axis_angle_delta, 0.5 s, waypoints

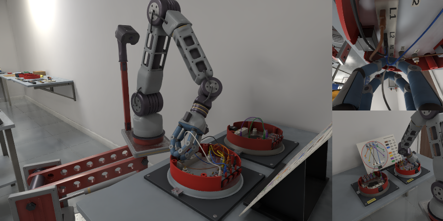R 294 -432 76, -60 -23 -77, 36 -93 0, 0, tips 18 -7 145, 18 8 146, -18 6 147, -18 -4 147. Base. Camera 23 -1037 414, 34 90 -27, 93 -36 -2

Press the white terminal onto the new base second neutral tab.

position: -0.3 0.0 0.3; rotation: 0.37 -0.92 0.16 0.2; thumb: 0.0 2.3 -1.4; index: 0.0 -3.6 -2.4; middle: 0.0 -3.8 -2.7; ring: 0.0 3.8 -2.8
base: 0.0 0.0 0.0
